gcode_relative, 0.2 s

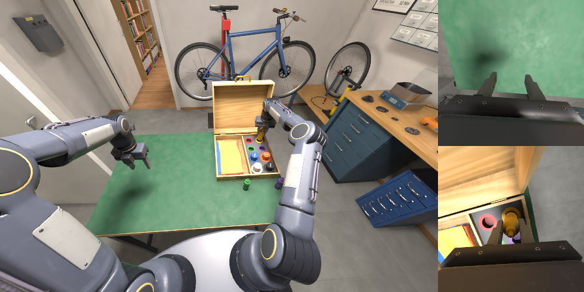R 661 -420 966, 14 -4 -99, -32 -95 0, 31. L 467 239 1073, 0 1 -100, -15 -99 -1, 58. Base. Head -12 48. Camera 51 -17 1598, 65 -14 -74, -21 -98 0

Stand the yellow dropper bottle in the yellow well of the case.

T1 G91 G1 X-0.4 Y-0.4 Z-5.4 A0.0 B0.0 C0.0 S28.2
